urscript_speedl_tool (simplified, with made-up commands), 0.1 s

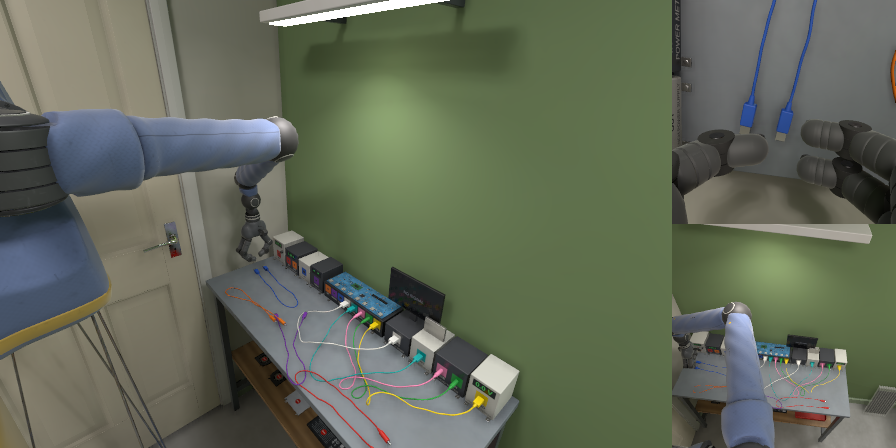R -335 732 1261, 0 100 -1, -69 0 -72, 22, tips 0 -23 159, 15 22 160, -15 21 160. Base. Camera 814, 1 41 91, 100 -1 0

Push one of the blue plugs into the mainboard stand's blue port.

speedl(in_tool([-0.092, 0.001, 0.001, -0.04, 0.01, -0.26]), a=5)
rq_move(217)
set_thumb([0.000, 0.000, 0.000])
set_index([0.000, 0.000, 0.000])
set_middle([0.000, 0.000, 0.000])
set_base([0.000, 0.000, 0.00])
